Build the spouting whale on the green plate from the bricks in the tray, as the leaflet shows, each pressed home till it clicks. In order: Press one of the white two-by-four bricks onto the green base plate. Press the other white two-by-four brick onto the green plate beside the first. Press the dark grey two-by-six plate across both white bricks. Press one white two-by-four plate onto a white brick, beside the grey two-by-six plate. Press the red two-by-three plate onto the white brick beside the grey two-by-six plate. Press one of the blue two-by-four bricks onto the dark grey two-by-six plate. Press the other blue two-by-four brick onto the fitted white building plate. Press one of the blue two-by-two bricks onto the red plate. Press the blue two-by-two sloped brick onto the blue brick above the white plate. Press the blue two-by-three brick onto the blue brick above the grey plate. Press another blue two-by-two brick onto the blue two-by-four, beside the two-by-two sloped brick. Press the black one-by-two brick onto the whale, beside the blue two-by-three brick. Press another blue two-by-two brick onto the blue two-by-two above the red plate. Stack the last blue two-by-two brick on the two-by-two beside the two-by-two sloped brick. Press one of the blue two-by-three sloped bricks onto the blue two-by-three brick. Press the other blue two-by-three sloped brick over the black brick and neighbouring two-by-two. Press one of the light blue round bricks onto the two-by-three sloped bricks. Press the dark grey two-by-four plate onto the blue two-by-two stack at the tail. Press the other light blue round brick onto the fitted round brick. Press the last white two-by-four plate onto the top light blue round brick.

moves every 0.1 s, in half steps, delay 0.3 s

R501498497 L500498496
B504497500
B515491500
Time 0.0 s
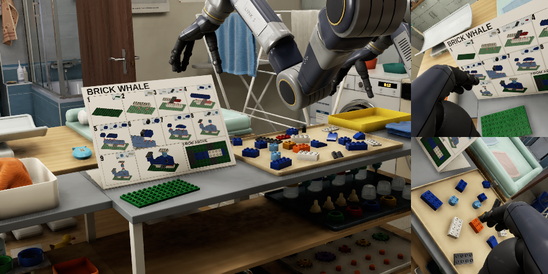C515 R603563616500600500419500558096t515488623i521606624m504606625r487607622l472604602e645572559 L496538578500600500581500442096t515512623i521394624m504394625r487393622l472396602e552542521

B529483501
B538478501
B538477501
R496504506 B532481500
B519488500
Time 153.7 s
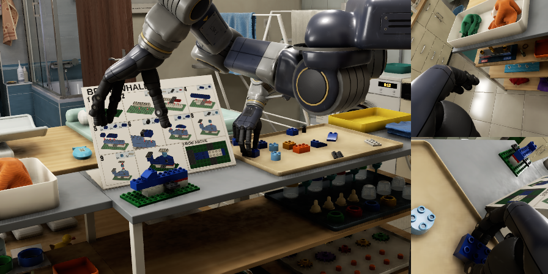C515 R534613648500600500445500417029t515524625i523569626m507569625r490540566l479539560e609561631 L468547470500600500592500461096t515512623i521394624m504394625r487393622l472396602e507521524

R489462455500518500500t504533487i498484495m499484493r500500497e524498495
R481474439500528500500i498483495m499483494r500500497l501501497e530510489
R478480431500534500500t503531488m499484494r500500497e531514486
R476484430500536500500t503530489i498484495r500500497l500500498
R474486431500538500500t503528490i499485495m500485494r500500497l500500498
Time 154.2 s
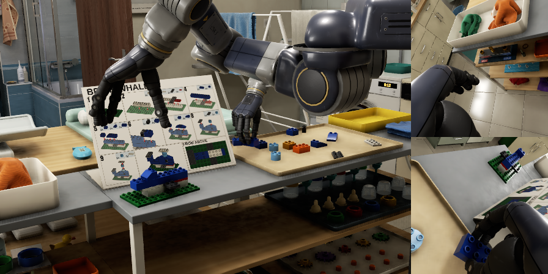C515 R532602642500600500437500422025t515527624i523568625m506567625r490540563l479539557e614559630 L468547470500600500592500461096t515512623i521394624m504394625r487393622l472396602e507521524

R470488430498540501500t502525492i499487496m500487495l500500498
R468488431498538501500t502523493i499488497m500488496r500501497l500501498e507506495
R467488434500538500500t502521493i499489497l500501498e501498502
R465488434501538502500t502520494i499490497m499489496e487496505
R460490434500538500500t501519494m499490496r499501499l500501499
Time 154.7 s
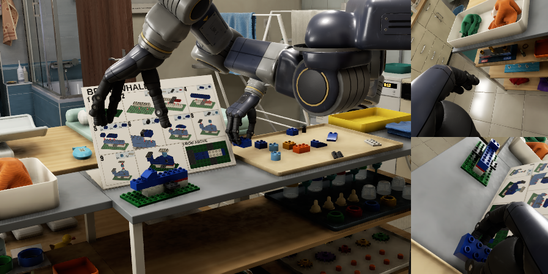C515 R524598624500600500414500449026t515527624i524568625m506567625r490540559l479540553e619563627 L468547470500600500592500461096t515512623i521394624m504394625r487393622l472396602e507521524

R459490436500540500500t502520494m499489496l500501499
R458488439500540500500t502522493i498489497r500501499
R456488440498538501500t502525492i498488497m500487495r500502499
R452488441498538501500t502526491i498487496
R451488444501540502500t502527491m500486494
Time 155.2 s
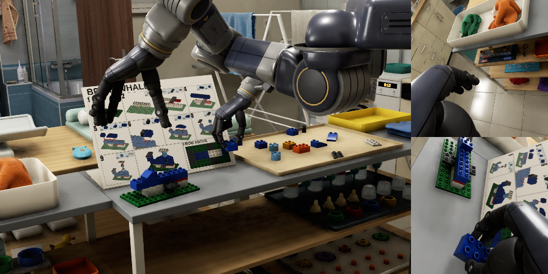C515 R512595605500600501401500486026t515526624i524567625m506567625r490541557l478541551e610562630 L468547470500600500592500461096t515512623i521394624m504394625r487393622l472396602e507521524

R450488446501540502500e396492503
R448488447500540500500
R445488450500540500500
R443490451500538500500
R442490453500538500500
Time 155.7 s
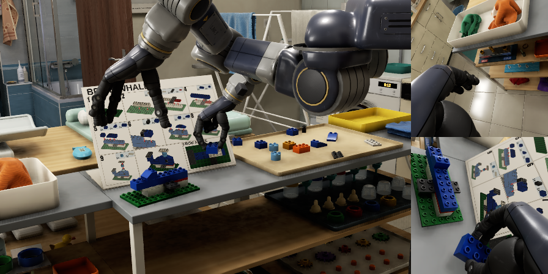C515 R500593592500600500402500518026t515526624i523567625m507567625r490543556l478542551e584561632 L468547470500600500592500461096t515512623i521394624m504394625r487393622l472396602e507521524

R443490455500538500500
R441490456500538500500t503526492i499488497m499487495e400480450
R441492458501538502500
R446502465501538502500
R455514470500536500500
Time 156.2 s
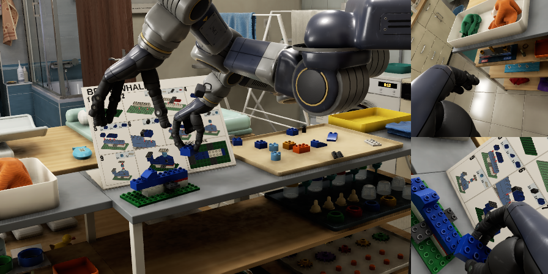C515 R483590580501600500415501552026t515526624i523567625m507567625r490543556l478542551e555558621 L468547470500600500592500461096t515512623i521394624m504394625r487393622l472396602e507521524

R464522479500530500500t502524492m499488495
R476524488501522502500t502523493i499489497
R490516495
Rm500489496
R502498499500500500500
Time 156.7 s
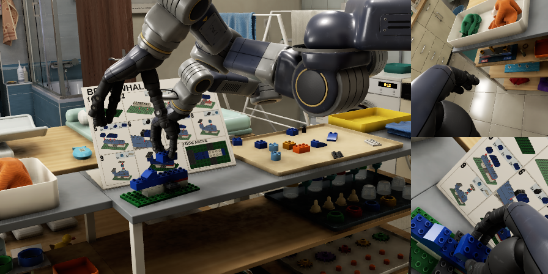C515 R470594572500600500437500577026t515526624i524567625m506567625r490543556l478542551e540557607 L468547469500600500592500461096t515512623i521394624m504394625r487393622l472396602e507521524

hold
hold
R500512500
R498526501500498500500t502522493i498490497
R498526501e504506500
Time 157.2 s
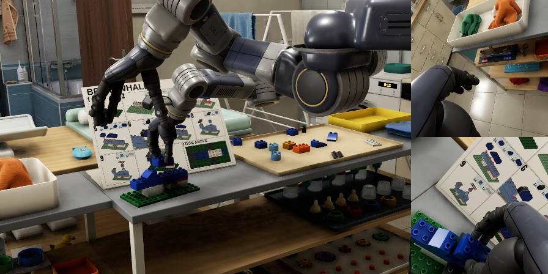C515 R469595571500600500438500578026t515526624i524567625m507567625r490543556l478542551e539558606 L468547469500600500592500461096t515512623i521394624m504394625r487393622l472396602e507521524

R499518498
R501512497
R501508497t502524492i499488497m499487495
hold
hold
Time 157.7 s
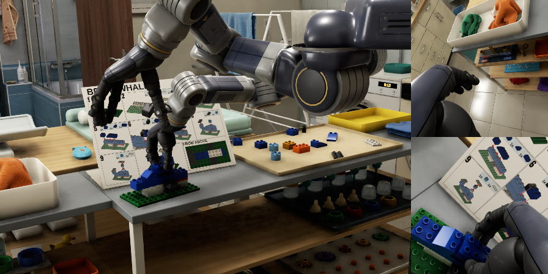C515 R468600571500600500437500578026t515526624i523567625m507567625r490543556l478542551e540560606 L468547469500600500592500461096t515512623i521394624m504394625r487393622l472396602e507521524

Rt503529490i498486496m499485494
R504500500t503534487i498484495m499483493
R504502500t504534486i498483494m499483492
R502508499
R502522499m499482492
R502534499
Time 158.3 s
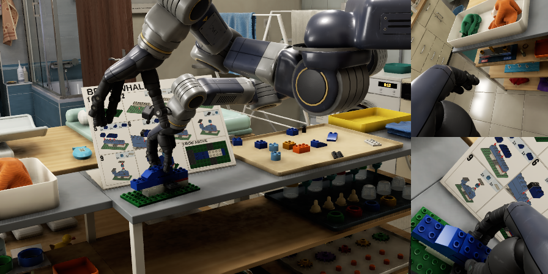C515 R469601571500600500437500578025t515527624i523567625m507567625r490543556l478542551e540560606 L468547469500600500592500461096t515512623i521394624m504394625r487393622l472396602e507521524

R502532499
Rt504535486m499484494
R502518499
R502508499
R502508499
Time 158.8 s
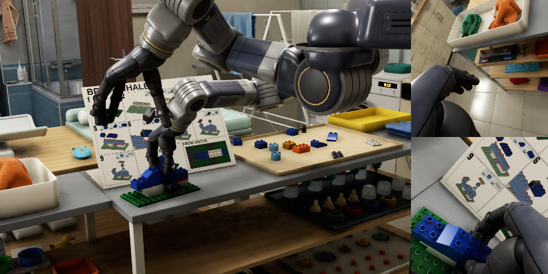C515 R468602571499600501437499578025t515526624i523566624m507566624r490543556l478542551e541561606 L469547469500600500592500461096t515512623i521394624m504394625r487393622l472396602e507521524

R504508499
hold
hold
R502506499t503527491i499488497m499488496
R502504499t501510498i500496499m500496499
R502502499t500499500i500501500m500501500
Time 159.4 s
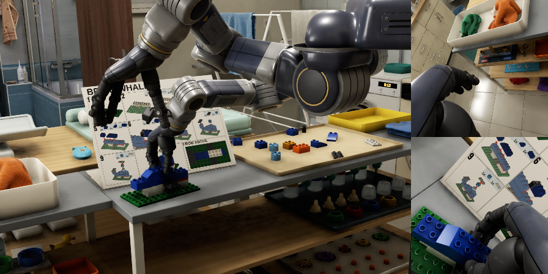C515 R468602571500600500437500578026t515525624i523567625m506566625r490543556l478542551e540561606 L468547469500600500592500461096t515512623i521394624m504394625r487393622l472396602e507521524

R502500499t500498500i500502500m500502500
R503498497t500497500i500503500m500503500
R503492497t500497500i500504500m500504500
R502472499t500496500i500506500m500505500r500498503l500500503e495484504
R508452504499498503500t500498500i500504500m500503500r500498506l500499503e496474512
R537448514499494503500i500501500r500499504l501498506
R571456529500486500500r500500502l500499503
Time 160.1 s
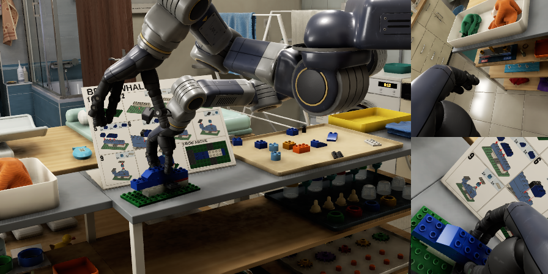C515 R468601571501600500437500578034t515521624i523571625m506570625r490543556l478542551e540560606 L468547470500600500592500461096t515512623i521394624m504394625r487393622l472396602e507521524

R590474541500476500500r500500502l500500503
R600490550500470500500l500500502e598514572
R599502555499468498500r500500502e619514573
R596508558499466498500r500500502e635514563
R592510562500466500500r500500502l500500501e651514550
